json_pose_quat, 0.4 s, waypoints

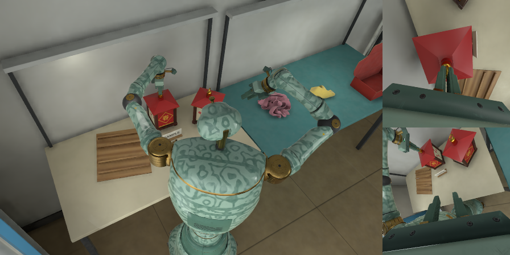R 400 -99 471, 17 58 -80, 48 -75 -45, 30. L 575 371 259, 0 0 -100, -98 -22 0, 5. Base. Camera -649 29 1445, 64 8 -77, 16 -99 3
{"right": {"position": [0.400, -0.099, 0.471], "rotation": [0.277, -0.924, -0.214, -0.154], "gripper": 0.030}, "left": {"position": [0.575, 0.371, 0.259], "rotation": [0.002, 0.780, -0.625, 0.001], "gripper": 0.005}, "base": [0.000, 0.000, 0.000]}

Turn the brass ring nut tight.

{"right": {"position": [0.400, -0.098, 0.471], "rotation": [0.276, -0.924, -0.214, -0.154]}, "left": {"position": [0.575, 0.373, 0.254], "rotation": [0.002, 0.393, -0.920, -0.004], "gripper": 0.000}}
